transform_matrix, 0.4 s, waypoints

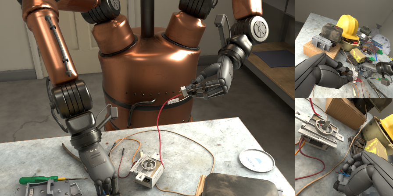R 612 -202 0, -9 4 -100, 93 35 -7, 6, tips 15 27 91, 15 53 92, 5 37 62, -8 34 55. L 520 4 181, -5 -91 -40, -97 -6 24, 0, tips 13 -33 104, 20 -42 106, 6 -42 105, -8 -36 48. Camera 1094 -199 519, -85 15 -51, 18 98 0
right matrix: -0.344 0.935 -0.089 0.612 0.937 0.348 0.041 -0.202 0.069 -0.069 -0.995 0.000; gripper: 0.006; thumb: 0.015 0.027 0.091; index: 0.015 0.053 0.092; middle: 0.005 0.037 0.062; ring: -0.008 0.034 0.055
left matrix: 0.243 -0.969 -0.047 0.520 -0.403 -0.057 -0.913 0.004 0.882 0.240 -0.405 0.181; gripper: 0.000; thumb: 0.013 -0.033 0.104; index: 0.020 -0.042 0.106; middle: 0.006 -0.042 0.105; ring: -0.008 -0.036 0.048

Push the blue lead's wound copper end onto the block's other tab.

right matrix: -0.344 0.935 -0.088 0.612 0.937 0.348 0.040 -0.202 0.068 -0.069 -0.995 0.002; index: 0.015 0.052 0.091
left matrix: 0.243 -0.969 -0.047 0.520 -0.403 -0.057 -0.913 0.004 0.882 0.241 -0.405 0.181; thumb: 0.014 -0.040 0.103; index: 0.020 -0.041 0.105; middle: 0.005 -0.039 0.103
